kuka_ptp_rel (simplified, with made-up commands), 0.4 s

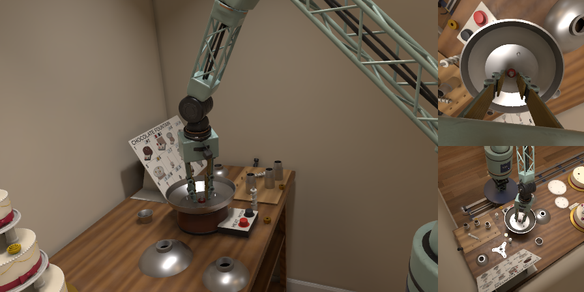R joints 16 41 109 -16 22 49, 773 -248 114, 12 -14 -98, 77 64 0, 37. Torso joints 103. Camera 286 708 665, 37 -87 -33, -93 -36 -7

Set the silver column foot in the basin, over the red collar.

PTP_REL {A1 1.79, A2 -1.64, A3 -3.62, A4 5.63, A5 5.86, A6 -7.37}
